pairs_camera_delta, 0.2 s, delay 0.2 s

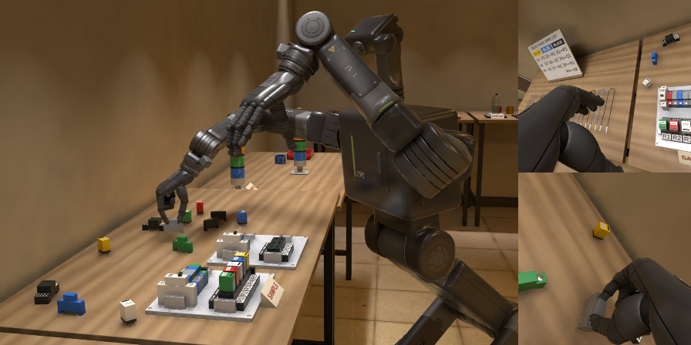R -241 128 1591, 3 98 20, -96 8 -26, 9, tips 15 29 124, 16 63 125, 7 44 69, -10 40 61, -21 40 55. L 7 -47 1046, 3 98 20, 92 -10 39, 96, tips 15 12 123, 21 -106 124, 4 -106 125, -13 -107 122, -28 -104 102. Base. Camera 502, -3 -98 -20

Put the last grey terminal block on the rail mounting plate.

R: position x=+76 y=-17 z=-42 rotation rx=+0.6 ry=+11.3 rz=+2.1 grip=-9 thumb thumb_x=+1 thumb_y=+14 thumb_z=-3 index index_x=+1 index_y=-12 index_z=-4 middle middle_x=+0 middle_y=+0 middle_z=-4 ring ring_x=+0 ring_y=+1 ring_z=-3 little little_x=+0 little_y=+0 little_z=-2 | L: position x=+0 y=+0 z=+0 rotation rx=+0.0 ry=+0.0 rz=+0.0 | base forward=+0 left=+0 turn_left=+0.0
